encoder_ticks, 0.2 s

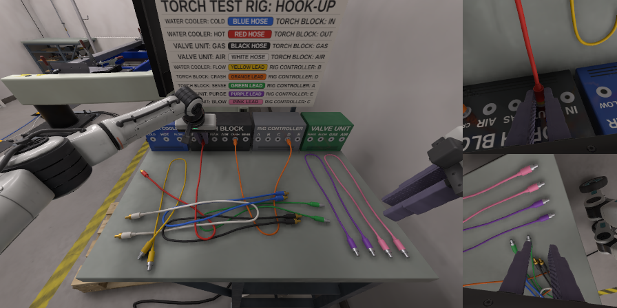R joints 125 89 -105 126 106 -95 -18, 339 -341 181, 11 17 -98, -85 53 0, 27. L joints 82 12 -80 54 58 -69 43, 724 98 80, 51 -1 -86, 4 100 1, 14. Torso joints 374. Base. Head -2 41. Camera 155 -2 492, 76 -2 -65, -3 -100 0
3471,3056,854,3482,3258,971,1843,27,2978,2181,1138,2662,2708,1265,2533,14,374,0,0,2048,2030,2511

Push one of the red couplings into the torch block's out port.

3472,3056,854,3482,3258,970,1843,27,2977,2181,1138,2662,2711,1261,2532,0,374,0,0,2048,2030,2511
